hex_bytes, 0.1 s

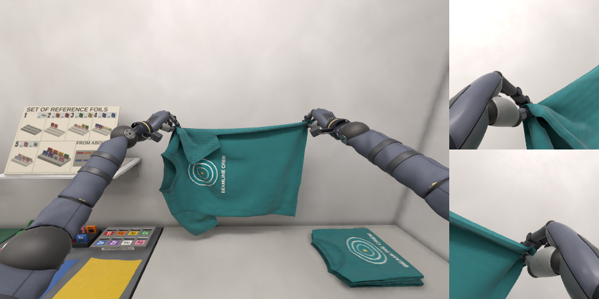R 345 97 694, -8 50 86, -5 -87 50, 0, tips 12 53 118, 23 55 125, 3 60 126, -12 51 122, -28 53 110. L -202 103 691, 37 47 80, -20 88 -43, 0, tips 16 -40 125, 22 -52 126, 9 -52 126, -13 -47 122, -27 -49 109. Base. Head 0 16. Camera 1535, 0 28 96, 100 0 0

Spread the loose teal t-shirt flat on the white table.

800800800800800800FFF800800800800800800800800800800800800800800800800800800800800800FFF800800800800800800800800800800800800800800800800800800800800
